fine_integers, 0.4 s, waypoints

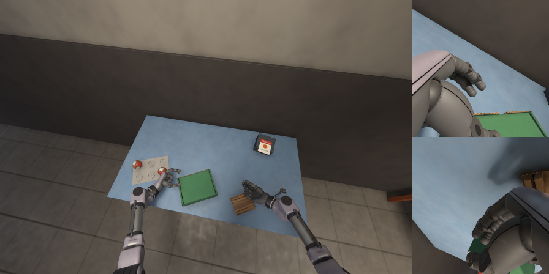R 371 -277 124, 78 59 20, 15 12 -98, 19, tips 15 30 124, 22 64 125, 5 65 125, -11 40 67, -27 38 60. L 476 94 120, -4 -92 -40, -100 2 6, 60, tips 15 -9 124, 24 -84 125, 5 -84 125, -11 -40 66, -27 -37 59. Base. Head -12 60. Camera 225 -14 978, 49 -10 -87, -21 -98 0
37118,-27731,12445,-12654,6338,-7629,1942,1529,3001,12392,2200,6429,12525,500,6456,12480,-1129,4005,6655,-2701,3753,6009,47643,9353,12030,15035,-14725,9219,5969,1501,-940,12444,2391,-8439,12515,500,-8377,12500,-1130,-4003,6579,-2702,-3747,5915,0,0,0,-2080,10465

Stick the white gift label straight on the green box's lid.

44158,-40785,9712,-12664,9697,-10084,1990,1533,2968,12400,2193,6453,12530,500,6477,12488,-1131,4005,6681,-2702,3748,6014,47638,9364,12022,15034,-14729,9214,5975,1449,-989,12440,2356,-8376,12514,500,-8320,12503,-1138,-4002,6536,-2707,-3746,5923,-7,4,-5,-2082,10465
